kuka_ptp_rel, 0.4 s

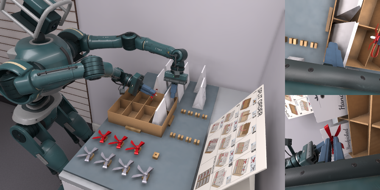R joints 103 -19 -122 85 -140 90 36, 527 117 142, 95 -13 -30, -29 5 -96, 7. L joints 95 16 -100 40 -66 85 -76, 629 146 128, -3 -26 -97, -99 13 0, 0. Torso joints 333. Base. Camera 731 -839 778, -22 80 -55, 96 27 1

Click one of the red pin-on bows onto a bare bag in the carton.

R: PTP_REL {A1 -11.62, A2 -2.55, A3 4.54, A4 -12.30, A5 -14.42, A6 2.08, A7 -8.48}
R: GRIP(6.4)
L: PTP_REL {A1 0.51, A2 -0.01, A3 -0.59, A4 0.02, A5 0.65, A6 0.09, A7 -0.02}
L: GRIP(0.4)
SET_torso({t1 -3.1})
